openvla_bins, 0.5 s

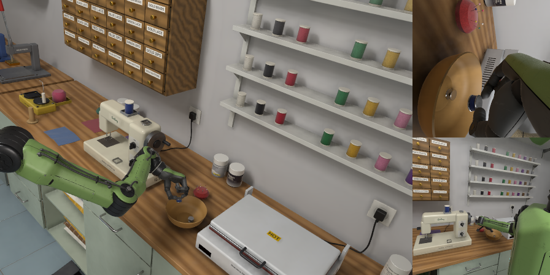R -104 250 1343, 30 92 -24, 82 -12 56, 8, tips 18 30 107, 18 63 108, 6 44 68, -10 41 61. Camera 984, 13 -86 -49

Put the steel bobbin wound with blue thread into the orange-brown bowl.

146 148 121 128 169 158 0 128 128 128 128 128 128 128 128 128 128 128 127
